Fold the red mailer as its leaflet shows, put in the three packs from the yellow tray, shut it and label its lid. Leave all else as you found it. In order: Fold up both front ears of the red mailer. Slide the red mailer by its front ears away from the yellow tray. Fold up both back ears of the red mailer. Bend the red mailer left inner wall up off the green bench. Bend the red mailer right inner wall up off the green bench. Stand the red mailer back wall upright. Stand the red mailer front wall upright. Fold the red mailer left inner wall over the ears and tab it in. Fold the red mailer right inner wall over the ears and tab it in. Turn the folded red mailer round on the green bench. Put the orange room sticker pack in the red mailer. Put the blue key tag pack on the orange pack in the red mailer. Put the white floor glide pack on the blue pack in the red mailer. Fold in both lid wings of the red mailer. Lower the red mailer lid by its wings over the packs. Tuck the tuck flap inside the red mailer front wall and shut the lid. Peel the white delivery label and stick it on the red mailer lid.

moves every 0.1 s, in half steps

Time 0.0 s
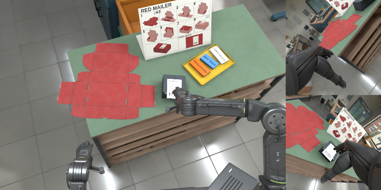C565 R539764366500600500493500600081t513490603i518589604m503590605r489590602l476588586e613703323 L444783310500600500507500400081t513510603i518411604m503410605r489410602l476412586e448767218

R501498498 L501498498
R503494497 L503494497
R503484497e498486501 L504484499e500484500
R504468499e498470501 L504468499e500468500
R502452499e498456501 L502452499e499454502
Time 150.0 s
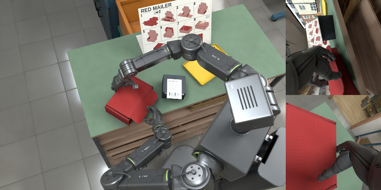C565 R479793401536590523411541478081t519489603i514593602m503589605r489590602l477588586e554730415 L508801365432559543451506413042t513488604i519435605m504432606r489434602l477432592e476752276

R494496502472498454500t494500500i503494503e428496417 L468470520519494513500m500501500
R498496499481498470500i504493503 L467478522515492502500t500499501m500502500
L466484520509490489500i498499500m500502500
Ri505492503 L472488517501488475500i498498500m500502500
Ri505492503 L477488515492490465500i500499500
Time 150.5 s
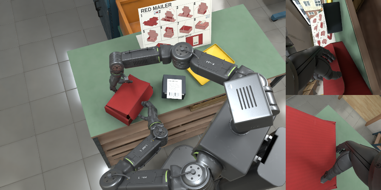C565 R478792401553584511421554471081t513490603i515592603m503589605r489590602l477588586e545729405 L502796369430557544456515411040t513487605i517435605m504435605r489434602l477432592e475751275

L485490513480496462500e478448511
R506502498502498499500i505491503 L488490510470504461500
R507504496507498510500i506490504 L493488506467504460500
R511504495514498521500i506489504 L495488504472502460500r499496502
R515504494519498528500i506489504 L495494504481498470500r498495502
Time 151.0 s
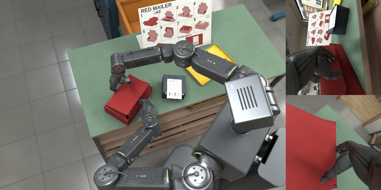C565 R477793401548586514418550474081t513490603i515592603m503589605r489590602l477588586e548729408 L501794370451581532459510409040t513487605i518434605m503434605r491437602l478432592e471739277

R517504493519498528500i506488504 L495504504r498495501
R514504492516496526500i507488504 L495512504r498495501l497501500
R514504492516496525500i507487504 L496516501r498494501
R512506492513496523500i507487504 L499516498r497494501l496501501
R512506492513496523500i507487504 L505516494l495502501
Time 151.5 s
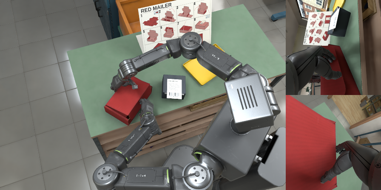C565 R478794401530592527409536480081t513489603i517591603m503589605r489590602l477588586e555726417 L502795370456585529460510409040t513487605i518434605m503434605r490436602l479431591e471738278

R514508492517496528500i506487504 L517512487r497493501l495502501
R514508492522496533500i506487504 L534504480l495503501
R514510492523496537500 L559488472504498493500
R512510492523496537500 L579474470514498485500l499501500e508528485
R511512495522498537500t501506502i500495501 L583474484526500476500r500501500l502499499
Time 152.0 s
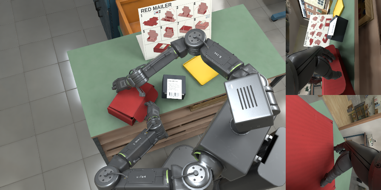C565 R479795400507591542403516483081t511484601i523582606m503589605r489590602l477588586e561727421 L511795365459586531461514409040t513487605i518434605m503434605r487429603l474433592e472743276

R509512495520498534500t502508503i499498500 L575482499536500466500r502504499
R508510498514498525500t503510504i498499500 L565490514543500462500
R506500500505498511500t504511504i498501499 L560494520544498460500
R505472509491494492500t506512505i499503499 L556498521546498459500r501501500
R508444519479488479500t507513504i500505498e513442515 L556500521546500459500r500501500e566590455
